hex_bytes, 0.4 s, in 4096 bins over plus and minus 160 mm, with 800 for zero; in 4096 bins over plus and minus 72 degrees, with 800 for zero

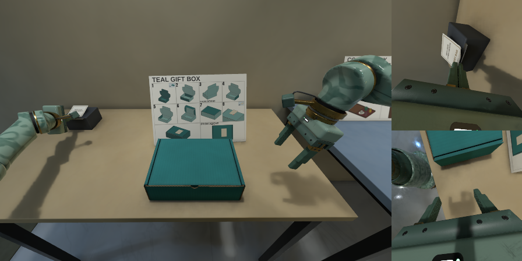R 253 304 293, -26 96 0, 0 -1 100, 77. L -585 376 581, -27 45 85, 0 89 -46, 0. Base. Head 0 38. Camera 471, 0 61 79, 100 0 0

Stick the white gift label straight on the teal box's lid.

8008008008008008004C282D5316927F0803803FFF800800800800800
